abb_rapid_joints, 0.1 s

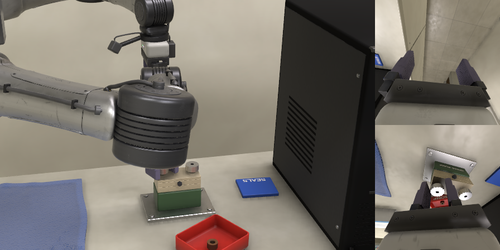R joints 89 42 -103 125 81 -79 148, 405 -152 94, 0 0 -100, 91 42 0, 35. L joints 90 45 -92 118 89 -88 73, 450 175 161, 0 0 -100, 0 100 0, 94. Torso joints 389. Camera 223 -1149 650, 21 89 -42, 97 -22 1
T_ROB_R: MoveAbsJ [88.7,42.5,-103.2,124.8,80.9,-79.1,148.3], vmax, fine, tool0;
T_ROB_R: g_MoveTo 34.6;
T_ROB_L: MoveAbsJ [89.8,45.1,-92.1,118.4,88.7,-88.0,73.4], vmax, fine, tool0;
T_ROB_L: g_MoveTo 93.7;
Set_torso [389.4];

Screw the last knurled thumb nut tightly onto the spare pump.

T_ROB_R: MoveAbsJ [90.4,42.2,-105.1,124.9,81.6,-77.7,120.9], vmax, fine, tool0;
T_ROB_R: g_MoveTo 39.6;
T_ROB_L: MoveAbsJ [89.9,45.1,-92.1,118.4,88.8,-88.0,73.4], vmax, fine, tool0;
Set_torso [388.5];
